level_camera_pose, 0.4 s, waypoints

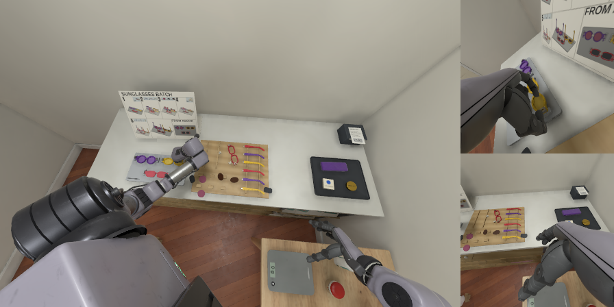R 268 583 -41, -57 82 -3, 44 34 83, 96, tips 15 -12 123, 26 105 124, 5 106 125, -16 106 122, -40 102 103. L -269 835 365, 1 100 3, 99 0 -12, 16, tips 15 -25 108, 23 -68 110, 5 -44 73, -11 -40 65, -27 -38 59. Base. Head 46 65. Camera 1727, 0 91 42, 100 0 0
R567646240443582497544534583096t500500500i500500500m500500500r500500500l500500500 L433709341501600503599500488016t500500500i500500500m500500500r500500500l500500500 B500500500 E500500

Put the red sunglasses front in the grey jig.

L462708346500600501586501448016l500500501
